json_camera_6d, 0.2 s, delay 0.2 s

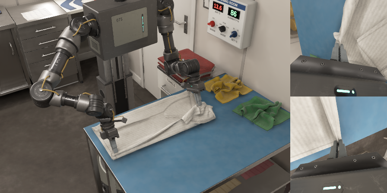R -148 263 1522, 23 94 25, 45 13 -88, 5. L 294 37 1687, 25 94 24, -45 -11 89, 3. Base. Camera 1959, -4 -81 -58
{"right": {"position": [-0.148, 0.263, 1.522], "rotation": [0.861, -0.322, 0.393, 0.451, 0.126, -0.884], "gripper": 0.005}, "left": {"position": [0.294, 0.037, 1.687], "rotation": [-0.858, 0.328, -0.394, -0.450, -0.111, 0.886], "gripper": 0.003}, "base": [0.000, 0.000, 0.000]}

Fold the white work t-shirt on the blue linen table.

{"right": {"position": [-0.153, 0.261, 1.532], "rotation": [0.861, -0.321, 0.395, 0.432, 0.051, -0.901], "gripper": 0.007}, "left": {"position": [0.273, 0.026, 1.725], "rotation": [-0.858, 0.329, -0.396, -0.432, -0.041, 0.901], "gripper": 0.001}, "base": [0.000, 0.000, 0.000]}
